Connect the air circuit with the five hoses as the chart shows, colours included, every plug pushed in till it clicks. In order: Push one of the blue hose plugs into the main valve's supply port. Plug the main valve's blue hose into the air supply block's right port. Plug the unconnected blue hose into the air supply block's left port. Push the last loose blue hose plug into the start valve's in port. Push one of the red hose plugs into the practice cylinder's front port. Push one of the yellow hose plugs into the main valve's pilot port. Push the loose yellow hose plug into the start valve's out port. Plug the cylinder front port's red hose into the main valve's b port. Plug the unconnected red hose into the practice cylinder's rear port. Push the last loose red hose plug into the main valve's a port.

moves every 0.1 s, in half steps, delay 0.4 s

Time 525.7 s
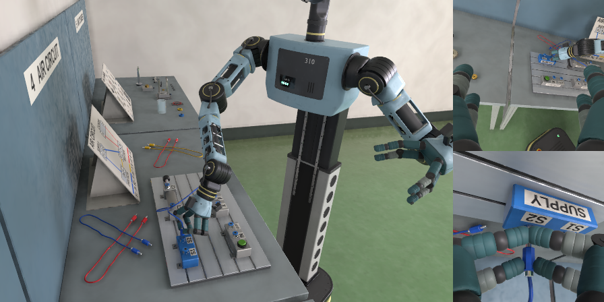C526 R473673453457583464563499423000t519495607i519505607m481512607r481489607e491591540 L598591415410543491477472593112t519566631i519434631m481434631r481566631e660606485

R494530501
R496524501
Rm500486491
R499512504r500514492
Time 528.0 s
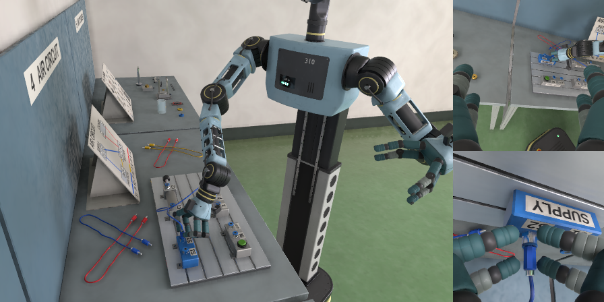C526 R473676453457583465563500423016t519483609i519516608m481517609r481483609e493592539 L598591415410543491477472593112t519566631i519434631m481434631r481566631e660606485

R511410540506522493500
R506392553506526491500
R495386567507528489500
R483390576507530489500t500495500i500506500m500505500r500495500
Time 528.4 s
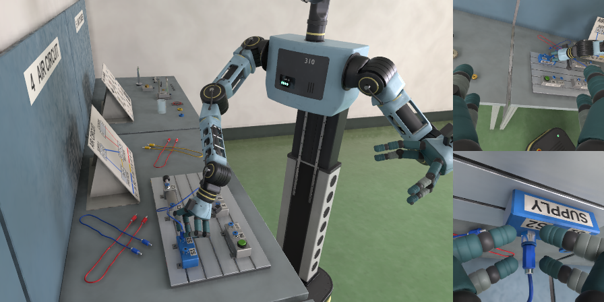C526 R474674453457583465563500422019t519482609i519517609m481518609r481482609e492592540 L598591415410543491477472593112t519566631i519434631m481434631r481566631e660606485

R471398584507530489500e438450556
R461406590509530490500
R453412596507530487500i500502500
R449420599507530487500
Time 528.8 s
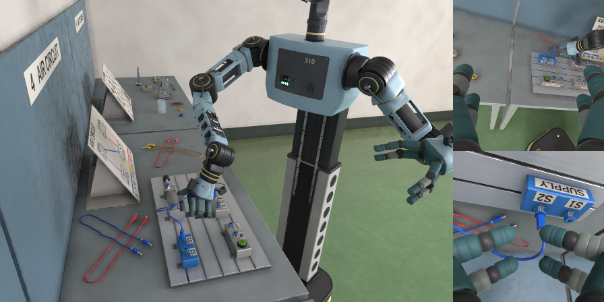C526 R475656462457587474550499414019t519482609i519518609m481518609r481482609e478582548 L598591415410543491477472593112t519566631i519434631m481434631r481566631e660605485

R442426602507528487500
R439432603507528489500
R437438607505528489500e470464587
R436442608505530489500
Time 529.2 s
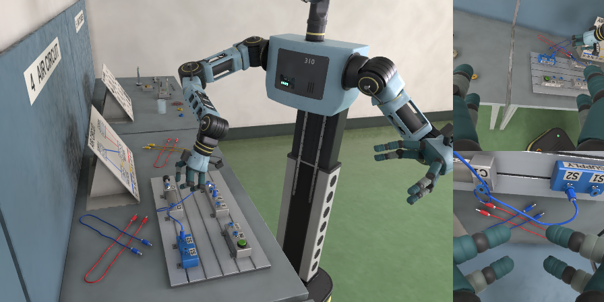C526 R468640477460590483535499406030t519477609i519523609m481523609r481477609e468575560 L598591415410543491477472593112t519566631i519434631m481434631r481566631e660605485

R434446610503530488500
R435450612503530486500
R437454615503530486500
R441458616503532486500
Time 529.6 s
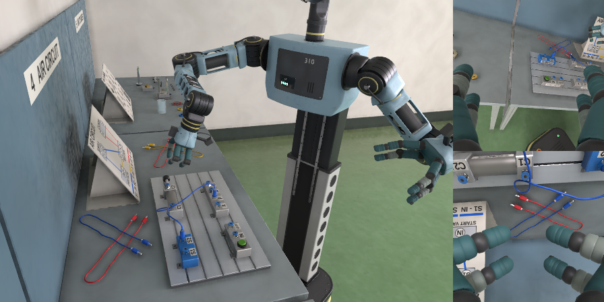C526 R459629494464593492520499402030t519477609i519523609m481523609r481477609e463569575 L598591415410543491477472593112t519566631i519434631m481434631r481566631e660605485

R451464606503530488500
R463472588500526490500
R479484557
R489492530501510496500
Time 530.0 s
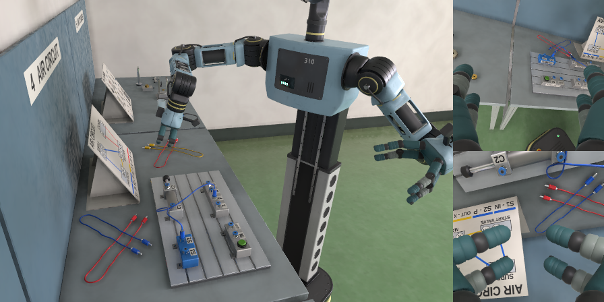C526 R448621512470595498503499400030t519477609i519523609m481523609r481477609e462565592 L598590415410543491477472593112t519566631i519434631m481434631r481566631e660605485

R497498512502504498500
hold
hold
hold
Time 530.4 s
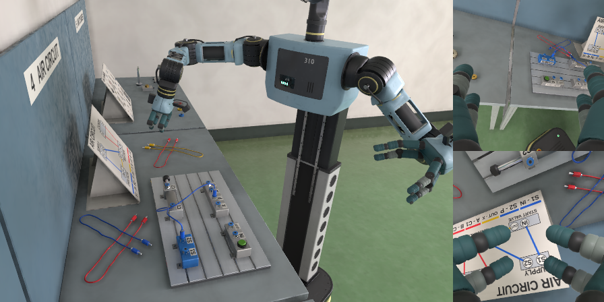C526 R442617525475597501490499400030t519477609i519523609m481523609r481477609e463563600 L598590416410543491477472593112t519566631i519434631m481434631r481566631e660605485

hold
hold
hold
hold
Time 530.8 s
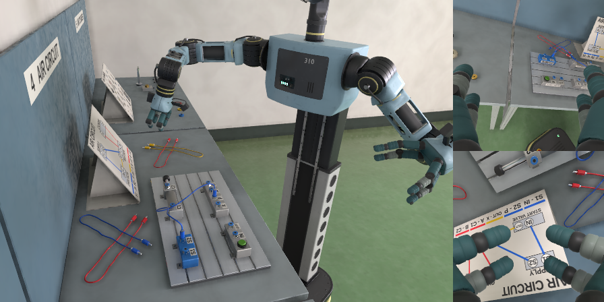C526 R442617526476597503489500401030t519477609i519523609m481523609r481477609e463563601 L598591415410544491477472593112t519566631i519434631m481434631r481566631e660605485

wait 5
Lt500488500i500512500m500512500r500488500
hold
Lt500489500i500511500m500511500r500489500
Lt500489499i500511499m500511499r500489499
Lt500489498i500511500m500511500r500489500
Lt500489492i500511494m500511494r500489494
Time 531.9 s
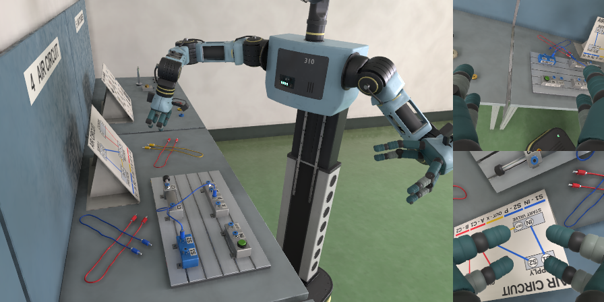C526 R442617526475597503489500401030t519477609i519523609m481523609r481477609e463563601 L598590415410544491477472593111t519563632i519436631m481436631r481564631e660605485

Lt500484484i500512487m500512487r500488487
Lt500485483i500517482m500517482r500483482
Lt500488487i500514485m500514485r500486485
Lt500491492i500511489m500511489r500489489
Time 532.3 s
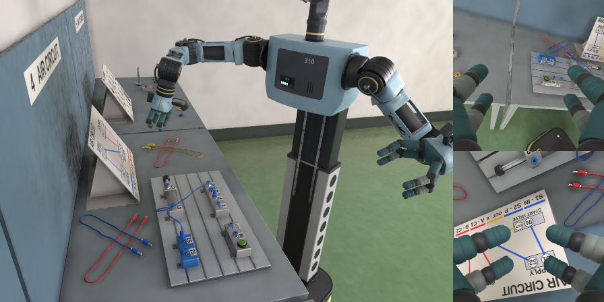C526 R442617526475597503489500401030t519477609i519523609m481523609r481477609e463563601 L598590415410544491477472593076t519545630i519453631m481453631r481547631e660605485

Lt500497497i500508493m500508493r500492493
Lt500497498i500502497m500502497r500498497
Li500503498m500503498r500497498
Lt500497499i500502499m500502499r500498499
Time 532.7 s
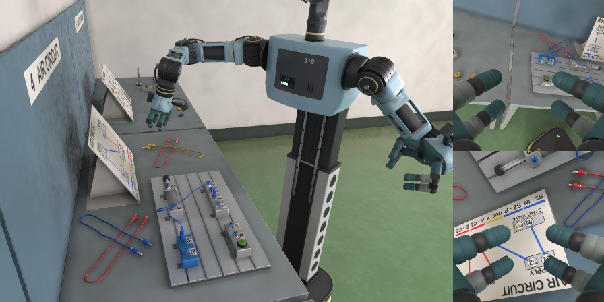C526 R442617526475597503489500401030t519477609i519523609m481523609r481477609e463563601 L598590415410544491477472593043t519528613i519469616m481469616r481531616e660605485

Lt500499500i500500499m500500499r500500499
Li500501500m500501500r500499500
hold
Lt500501500
hold
